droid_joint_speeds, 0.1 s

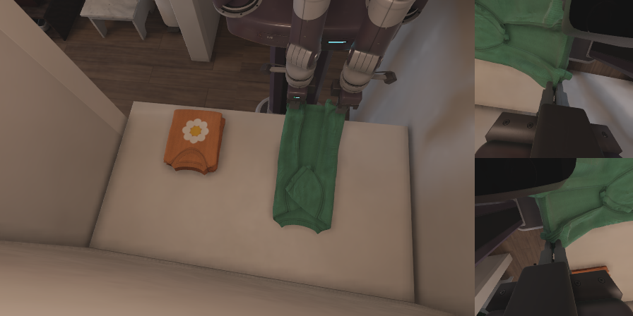R joints -47 17 52 110 69 0 -113, 228 -11 144, 1 0 -100, 100 1 1, 8. L joints -22 -2 72 111 7 -3 -75, 230 123 145, 1 0 -100, -100 -1 -1, 8. Torso joints 838. Base. Camera 686 -37 916, -32 -14 -94, -16 98 -9

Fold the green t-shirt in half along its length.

[0.11, 0.18, -0.26, 0.08, -0.07, 0.00, -0.04, 0.92, 0.09, 0.17, -0.19, -0.01, 0.04, 0.03, -0.13, 0.93, 0.000, 0.000, 0.000, 0.00]
